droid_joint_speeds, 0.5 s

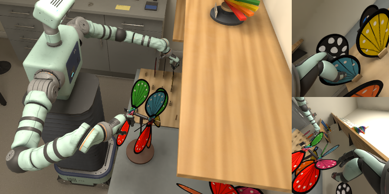R joints 5 83 30 103 146 -79 -21, 415 -392 1248, 41 25 -88, 48 76 44, 26, tips 13 20 104, 20 59 106, 5 58 105. L joints 43 46 -31 57 68 -54 20, 619 399 868, 1 0 -100, -100 4 -1, 0, tips 12 -32 104, 20 -41 105, 4 -41 104. Torso joints 314. Base. Camera 507 -881 1994, -4 66 -75, 99 10 3

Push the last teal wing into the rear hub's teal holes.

[0.00, 0.00, 0.00, 0.00, 0.00, 0.00, 0.00, 0.68, 0.000, 0.000, 0.000, 0.000, 0.000, 0.000, 0.000, 0.000, 0.000, 0.03, 0.12, 0.04, 0.22, 0.07, -0.22, 0.18, 1.00, 0.004, -0.011, -0.017, -0.004, 0.010, -0.008, -0.003, 0.009, -0.006, 0.000, 0.000, 0.000, 0.000]
